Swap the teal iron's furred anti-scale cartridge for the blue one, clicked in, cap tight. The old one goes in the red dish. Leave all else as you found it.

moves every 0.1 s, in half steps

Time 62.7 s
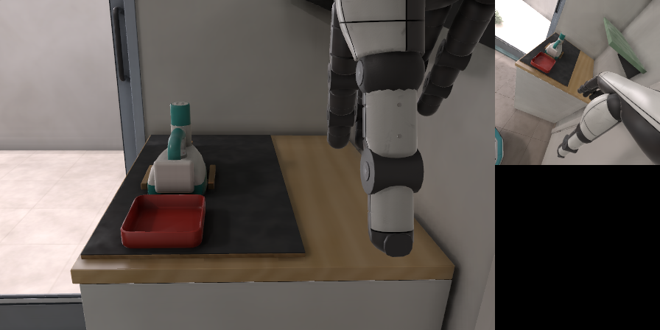C520 R520526319500600500509500600137t521485675i530648677m506649678r482650673l460647646e429431256

hold
hold
Ri501500500m501500500r500485502l500497502
Ri503500500m502500500r501441491l502469509
Ri503500500m503500500r502416458l509424494
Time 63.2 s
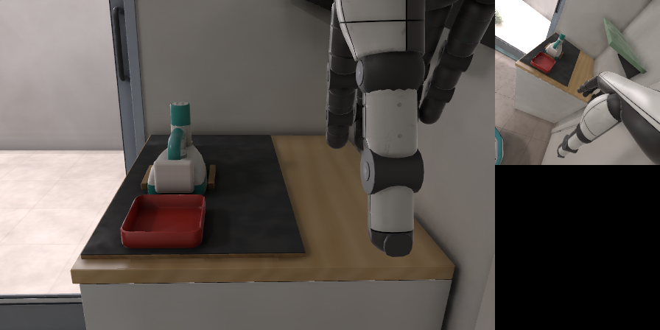C520 R520526319500600500509500600137t521485675i531648677m507649678r482626674l461638650e429431256

Rr503430424l510414454
Rr502469435l506446436
Rr501494471l501486452
Ri501500500r501500497l500501478
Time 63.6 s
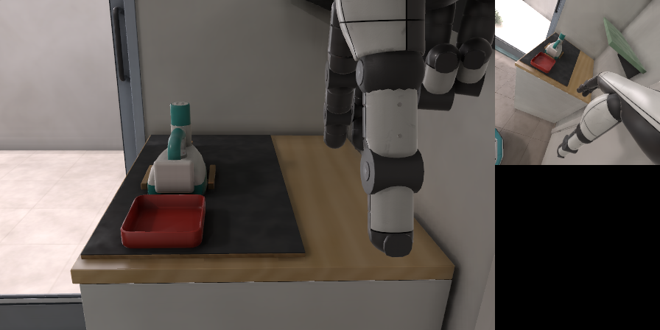C520 R520526319500600500509500600137t521484675i533648677m509649678r485556599l469555591e429431256

Rr501500497
Rr501500497l501501496 B501502498
Rr500500497l501501498 B505508494
Rr500500498 B510515488
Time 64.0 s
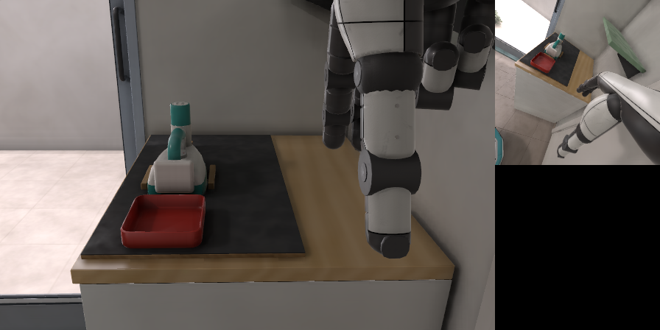C520 R520526319499600500510500599137t521484675i534648677m509649678r486556596l470555585e428431257

R496498502 B516523482
Rr500501498 B521530476
B525536470
B529542465
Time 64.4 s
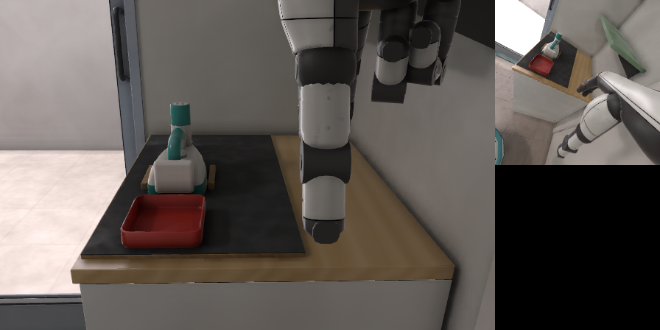C520 R513526322499600500518500598137t521484675i534648677m509649678r486557594l470556585e418431266

B532546462
R499500502 B535551458
B537553456
B539556454
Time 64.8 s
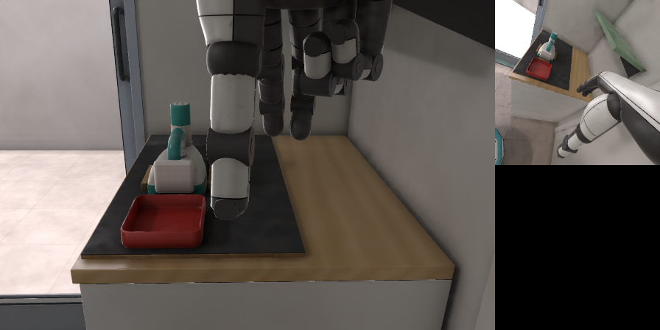C520 R502526328500600500530500595137t521484675i534648677m509649678r486557594l470556585e401431284

B541558453
B540557453
B539555454
B538554455
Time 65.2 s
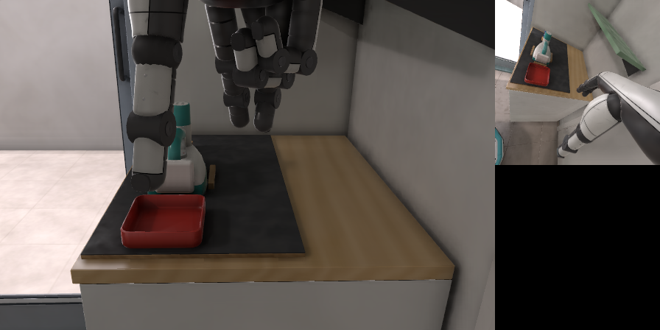C520 R491526336500600500543500590137t521484675i534648677m509649678r486557594l470556585e385431307

B536550459
B533547461
B529542465
B525537469
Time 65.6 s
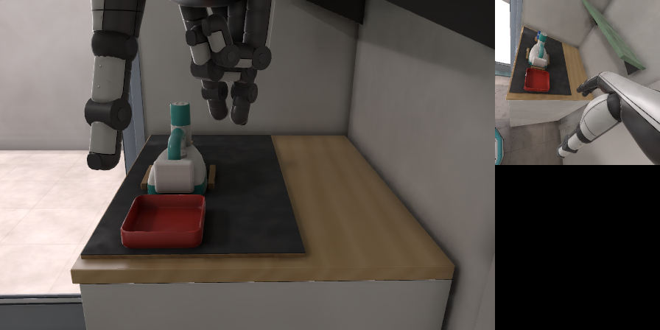C520 R484526344500600500553500585137t521484675i534648677m509649678r486557594l470556585e375431327

B521531475
B516524480
B511516487
B506509493
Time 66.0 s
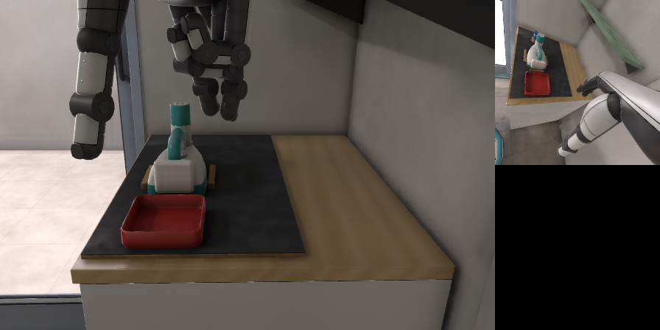C520 R481526347500600500557501582137t521484675i534648677m509649678r486557594l470556585e370431338

hold
hold
hold
R497498513500504500500t500501500i500499500m500499500
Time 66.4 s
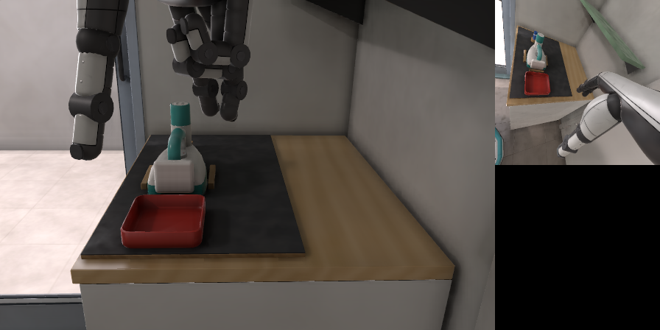C520 R481526347499600500558500581137t521484675i534648677m509649678r486557594l470556585e370431339

R493496530500506500500t500503501i500497501m500497500
R488492549500510500500t500505501i500495501m500496500
R488490561500514500500t500505501m500498500
R486490567500516500500t500503501i500499500
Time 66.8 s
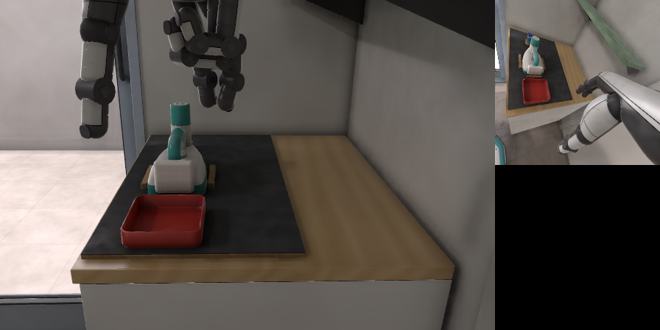C520 R479525357499600500564501577134t521489676i534643678m509646678r486557594l470556585e364430340

R486490567501516498500t500508502i500497501m500496501r500500498l500500499
R485490566501514498500t500503500i500498500m500498500r499500500l501500500
R485488566501514498500t500503500i500496500m500496500l501500500
R486490565501518498500t500500498m500496499r500500501l500500501
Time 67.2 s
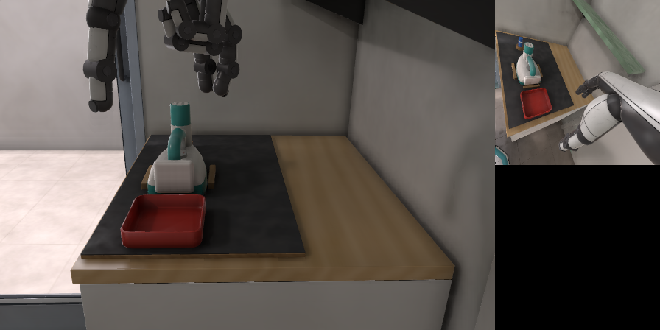C520 R476523373499600499574501567126t521494677i534639678m509642678r486557594l470556585e357431340

R486488567501522498500t500502500i500497500m500496500
R486490565501524498500t500503500i500496500m500495500
R486490565501526498500t500505500m500495500
R487490563501528498500t500504500i500497500m500495500
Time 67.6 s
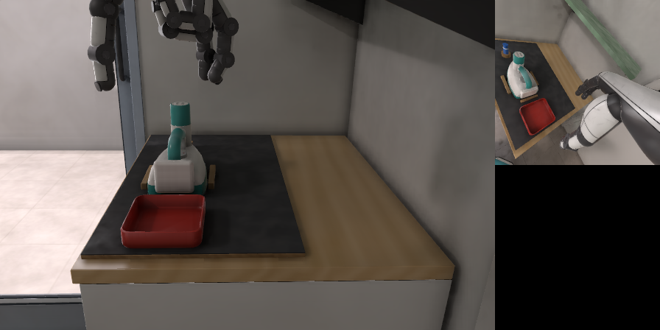C520 R473521387499600499585501552115t522499677i534635678m509636678r486557594l470556585e352431337

R485488562501530498500t500504500i500497500m500495500
R487488560503528500500t500504500i500496500m500495500
R487490563503528500500m500495500
R488492561500530500500t500504500i500497500m500495500
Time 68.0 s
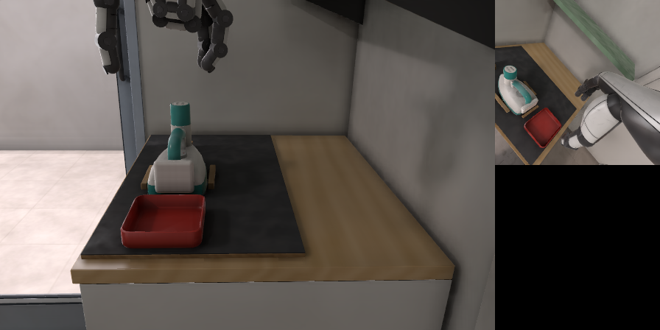C520 R470519400499600500595501532106t522504677i534631678m509630678r486557594l470556585e353431334

R486492565500530500500t500504500i500496500m500496500
R487492566501530498500m500495500
R488496569501532498500t500504500i500496500
R489502570502532501500t500504500i500496500m500495500
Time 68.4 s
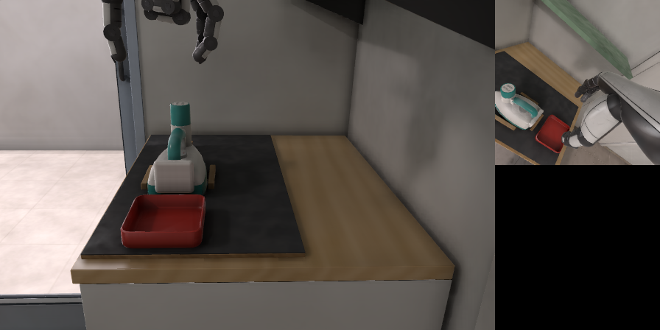C520 R468518413500600500599500512098t522507677i534627678m509625678r486557594l470556585e360431336

R491508571502530501500i500496500
R493514572500530500500t500504500i500496500m500495500
R494516574500530500500t500504500i500496500
R495520572502532501500i500496500m500495500
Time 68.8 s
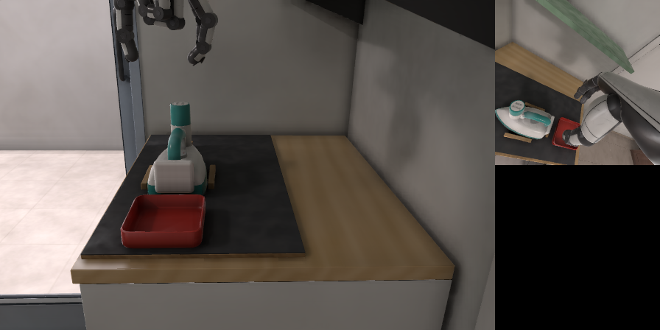C520 R466521431501600500599499485087t522512677i534621678m509619678r486557594l470556585e371431348

R496524568502534501500t500504500i500496500
R498528569499536502500t500504500i500496500m500495500
R498530569499536502500t500504500i500496500
R499534570502536501500t500504500i500495500m500495500
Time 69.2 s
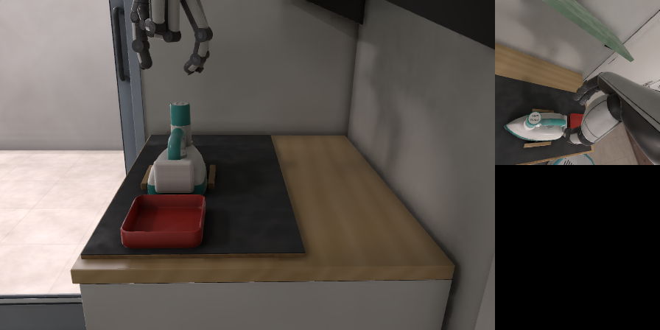C520 R465526444500600499592500461078t522516677i534617678m509614678r486557594l470556585e381436367

R501536571502538501500t500504500i500495500
R502538570500536500500t500504500i500495500m500495500
R502542570500534500500t500504500i500495500
R502538557502528501500t500504500i500495500m500497500
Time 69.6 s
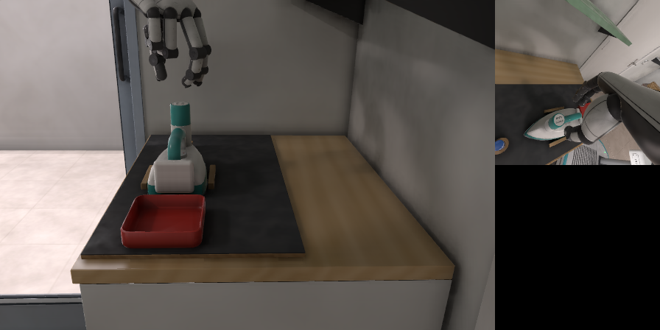C520 R466535462501600499576499435066t522522677i534610678m509608678r486557594l470556585e389448388

R502528540502520501500t500504500
R503514520502510501500m500498500r500500499l500500499
R502504507t500509499i500495499m500495499r500500497l501500497
Rt500501500i500499500m500499500r499500500l501500500
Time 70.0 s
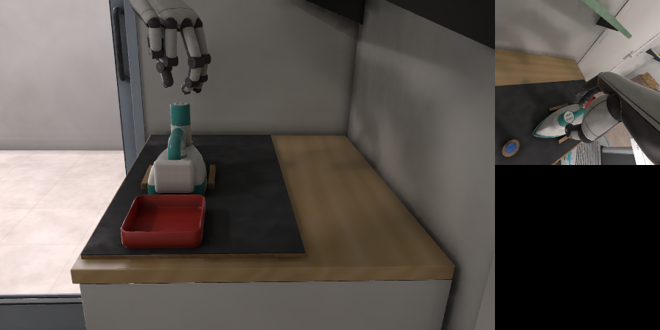C520 R466539466500600499571499429055t522528676i534605678m508605677r486557592l470556583e393456395

Ri500501500m500501500r500500501
hold
hold
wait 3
R500496497
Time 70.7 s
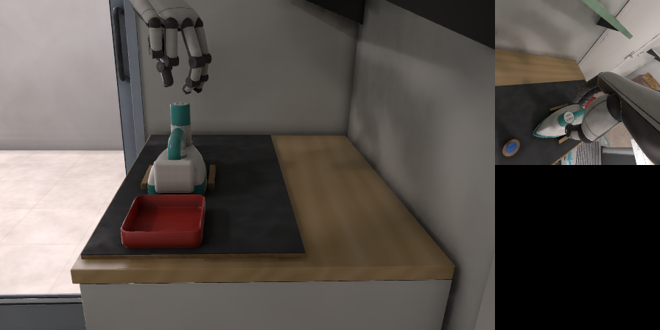C520 R466538466500600500571500430060t522526677i534607678m509607678r486557594l470556585e393455395

hold
hold
hold
R500508497t500501500i500499500
R500516497t500503500i500497500m500498500
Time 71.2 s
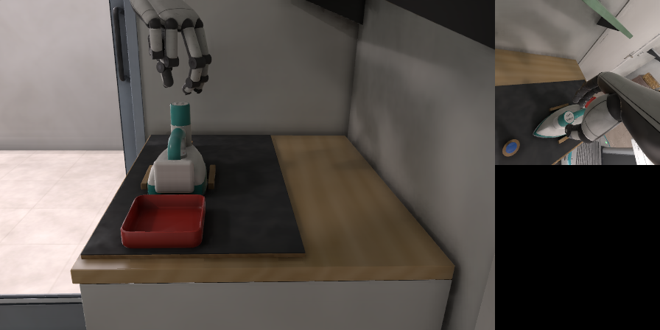C520 R466539466500600500571500430060t522526677i534607678m509607678r486557594l470556585e393455395

R500528497t500506499r500500499l500500499
R500534497t500502500r499500500l500500499
R500536497t500503500i500498500m500499500
R500534497t500511499i500494499m500495499r500500497l500500498
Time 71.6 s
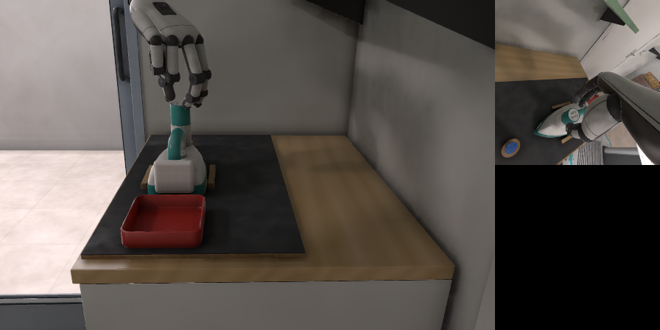C520 R466547466500600500571500430052t522530677i534603678m508604678r485557594l470556584e393457396

R500526497t500501500i500499500m501500500r501500500l500500501
R500518497t500507498i500495499m500495499r500500498l501500499
R500508497t499494501i500502501m500500501r500500502l501500501
Rt500496501
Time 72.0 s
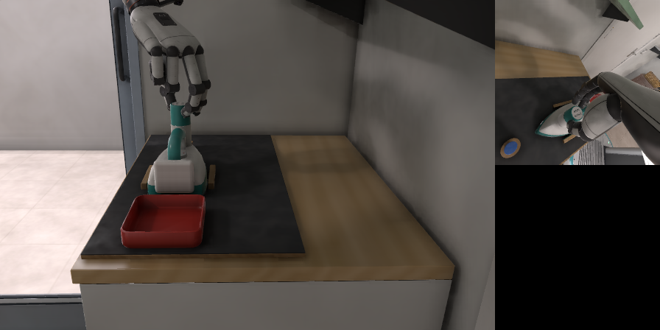C520 R466551466500600500571500430046t521534676i534601678m509601678r486557593l470556584e394457397

Rl500500501
Rt500503500i500496500m500497500
Rt500509500i500490500m500492500
Rt500504499i500497499m500498499
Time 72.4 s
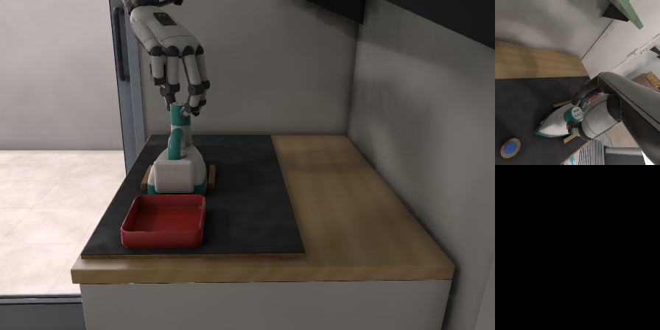C520 R466551466500600500571500430038t521537677i534595679m509596678r486557594l470556584e394457397

Rt501515497i499493498m500493498r500500497l501500498
Rt500499500i500495500m500496500r499500500l501500500
Ri500497501m500497501r500500501l500500501
Rt500505499i500501500m500499500r500500501l500500501
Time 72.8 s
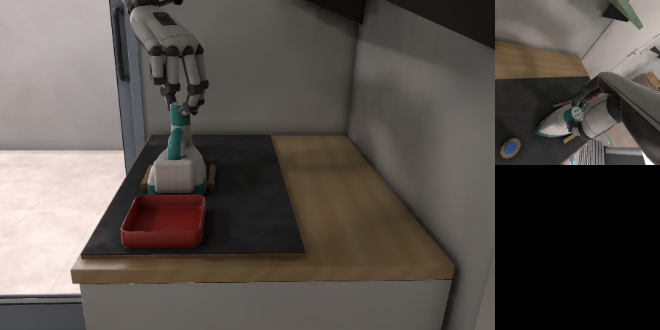C520 R466551466500600500571500430036t521536677i534592678m509594678r486557594l470555585e394457397

Rt502521495i499495498m500494497r500501497l500501497
Rt503532490i498489496m500489495r500500496l501501496
R501498498t502526492i499490497m500490496r500500496l501501496
Rt503528491i499488496m499488495r500500496l501501496
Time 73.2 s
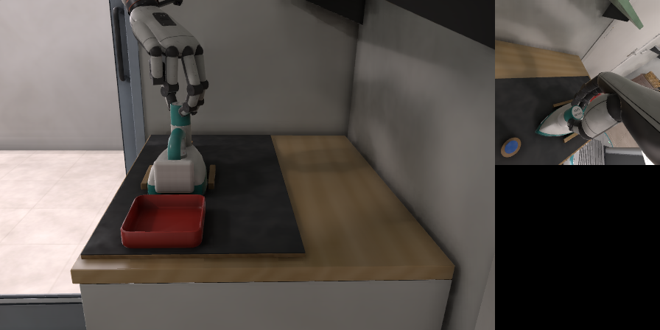C520 R466551466500600500571500430031t522540676i533592677m509594677r486557589l470557580e393458397

Rt503531490i498487496m499486495r500500496
Rt503533488i498486495m499485494r500501496l500501497
Ri498487496r500501496l500501497
Rt504532489r500501496l500501497
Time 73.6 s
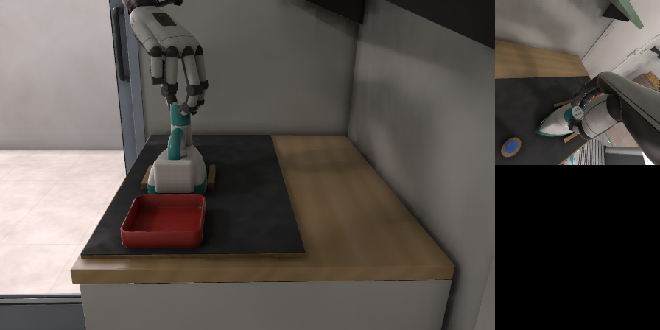C520 R466551466500600500571500430031t521541676i533592677m508593677r486558584l469558576e394458397

R502496497501498498500m500486494r500501496l500501497
R502496497501482498500
R502496497500460500500t503530490i498488496m500487495r499502498l500501498
R502496497500440500500t502529490r499502498
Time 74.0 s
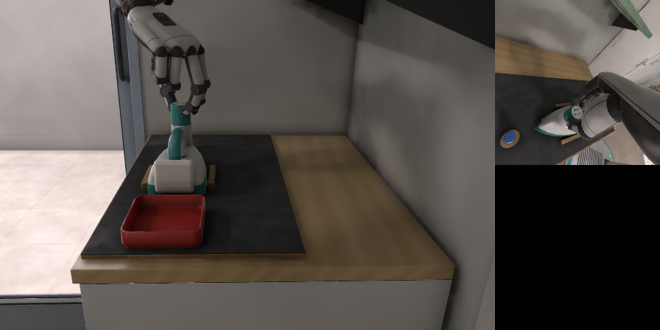C520 R466551466499600499584500445030t525541676i533592677m508592676r486559581l469559573e392454394

R504496498501426498500t499528491m500489496
R504496498501418498500t497528491r500502499
R502496497501416498500t497530490i499486496m501488495
R502496497501416498500
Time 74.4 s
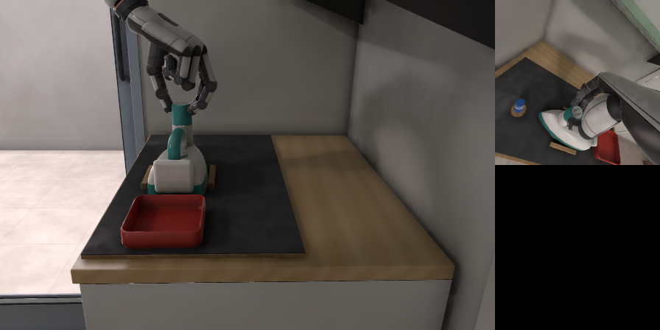C520 R466551466499600499600501502031t523541676i534592677m508593677r486561580l469560573e387444381

R501494496503416500500
R501496496503426500500
R501496496503440500500t500529490i498488497
R501496496503450500500
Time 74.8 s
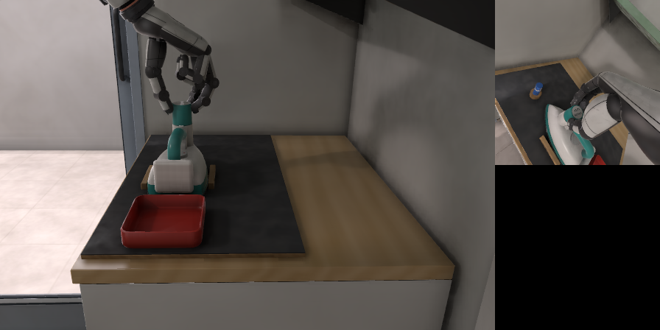C520 R466551466500600498586501551031t522541676i534592677m509594677r486561580l469560573e386439371

R502496497503456500500
R502496497503462500500
R502496497503464500500t500528491i498489497
R502496497502466501500
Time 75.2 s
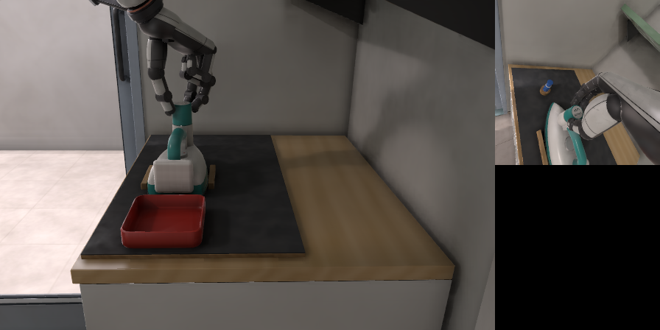C520 R466551466500600499568501574031t522541676i534592677m509594677r486561580l469560573e388438368

R501496498502468501500
R501496498502466501500t500527492m499488496
R501496498503464500500
R503496500502462501500
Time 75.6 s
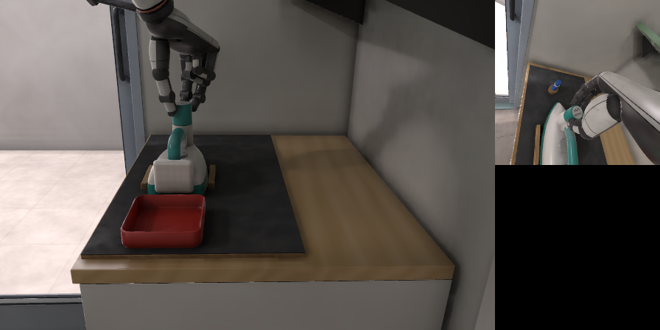C520 R466551466501600499547501588031t522541676i534592677m508594677r486561580l469560573e390439368

R503496500502460501500
R503496500503454502500
R503496500502446501500t500526492i498490497
R503496500502438501500t500525492m500489496
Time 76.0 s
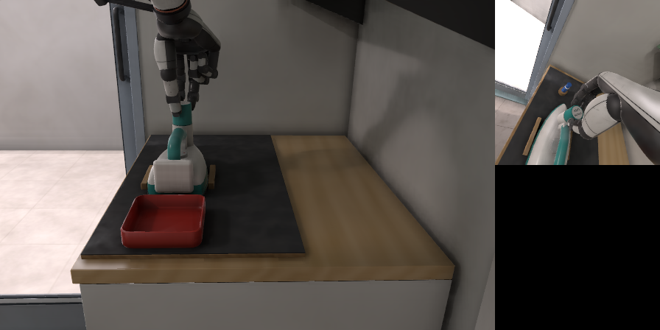C520 R466551466501600499511501599031t522541676i533592677m508593677r486561580l469560573e396442369

R502496501502428501500
R502496501502422501500
R502496501502420501500t500526491
R502496501500420503500
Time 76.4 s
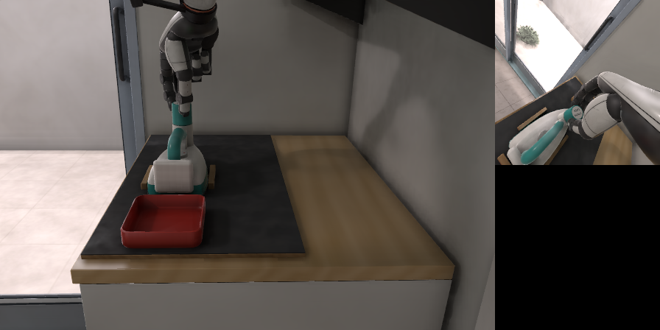C520 R466551466502600500461501592031t522540676i533592677m508593677r486561580l469560573e408450375

R502496501500424503500
R499496502500436503500t500529491i499489497m500487495
R499496502498450503500t500523493i499491497m500490496
R499496502498472503500t500508498i499497499m500497499
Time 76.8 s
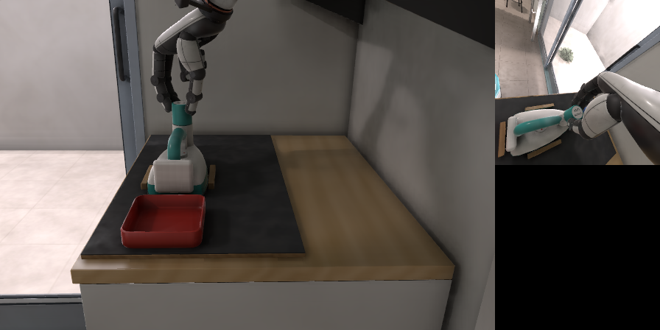C520 R466551466501600500421500562031t522541676i534592677m508593677r486561580l469560573e417463384

Rt500499500i499501500m500501500
Rt500498500i500501500m500501500
Rt499498500i500502500m500502500
R497496500t499499500i500502500m500502500
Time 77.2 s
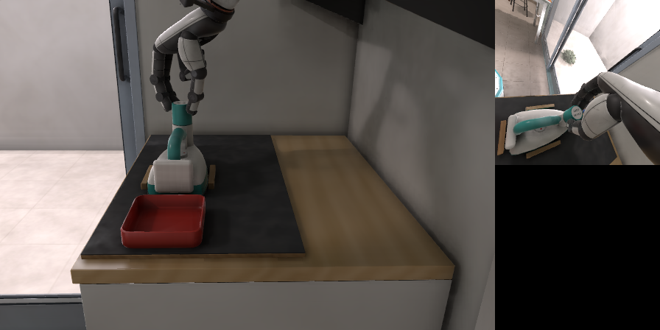C520 R466550466500600500420500560037t522537676i533594677m508595677r486561580l469560573e418465385

Rt499495500i500506500m500506500r500499502l500499502
Rt499491500i500508500m500508500r500500505l500500504
Rt499491500i500508501m500507501r500497508l500498505
Rt500495501r500499504l501497508
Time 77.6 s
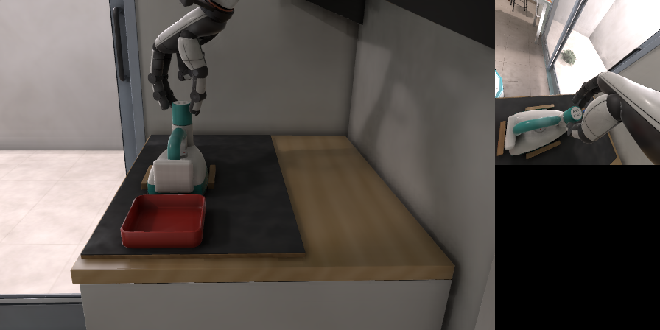C520 R466550466500600500420500560054t521528676i533603678m508604678r486559586l468558577e418465385

Rt500499500r500496506l502497505
Rm501501500r500497505l501498504
R498498499500504500500r500498505l501500503
R498498499500524500500r500500503
